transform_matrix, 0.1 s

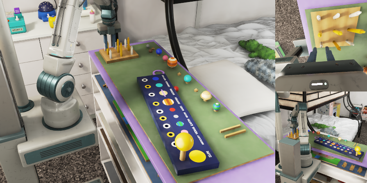R 405 351 100, -1 0 -100, 100 -5 -1, 30. Base. Camera -49 -999 754, 34 76 -56, 91 -42 -1
matrix: 0.049 0.999 -0.013 0.405 0.999 -0.049 0.001 0.351 0.000 -0.013 -1.000 0.100; gripper: 0.030
base: 0.000 0.000 0.000

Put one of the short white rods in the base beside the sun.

matrix: 0.050 0.999 -0.013 0.405 0.999 -0.050 0.001 0.351 0.000 -0.013 -1.000 0.095
